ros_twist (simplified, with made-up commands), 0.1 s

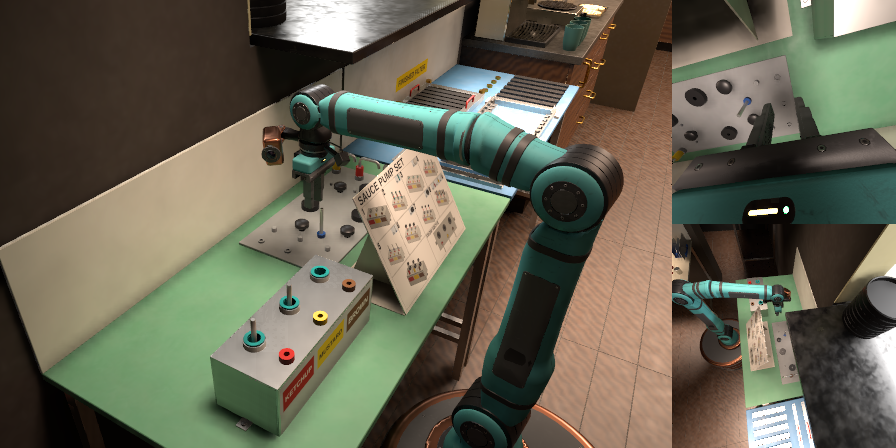R 571 -63 1004, 0 1 -100, -1 100 1, 30. Base. Camera -27 892 1666, 41 -73 -54, -86 -51 3

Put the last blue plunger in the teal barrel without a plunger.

twist: {linear: {x: 0.087, y: -0.207, z: -0.078}, angular: {x: 0.00, y: 0.00, z: 0.00}}
gripper: {position: 0.030}
cmd_vel: {linear: {x: 0.000, y: 0.000}, angular: {z: 0.00}}
